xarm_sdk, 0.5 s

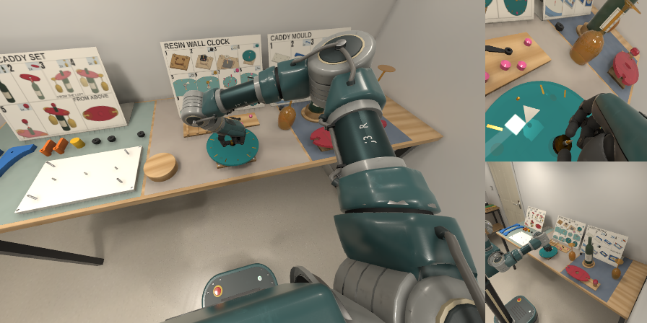R 546 -84 43, 0 0 -100, 26 -97 0, 7, tips 17 31 106, 18 62 107, 7 43 70, -10 41 62, -21 40 57. Base. Head -14 53. Camera 125 -19 493, 59 -14 -80, -24 -97 0
arm.set_servo_cartesian([546.1, -84.3, 43.2, -179.9, 0.3, 14.8])
arm.set_gripper_position(58)
arm.move_thumb(16.9, 31.3, 105.9)
arm.move_index(18.3, 62.4, 107.1)
arm.move_middle(6.5, 43.2, 70.3)
arm.move_ring(-9.6, 40.5, 62.5)
arm.move_little(-21.3, 39.6, 56.5)
base.move(0.0, 0.0, 0.0)
head.move(-13.7, 52.8)

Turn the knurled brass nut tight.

arm.set_servo_cartesian([546.4, -83.3, 41.3, -180.1, 0.3, -18.5])
arm.set_gripper_position(78)
arm.move_thumb(16.8, 29.4, 105.9)
arm.move_index(18.0, 64.6, 107.2)
arm.move_middle(6.5, 43.4, 70.9)
arm.move_ring(-9.6, 40.1, 62.9)
arm.move_little(-21.4, 39.6, 57.3)
base.move(0.1, 0.0, 0.0)
head.move(-13.6, 52.7)
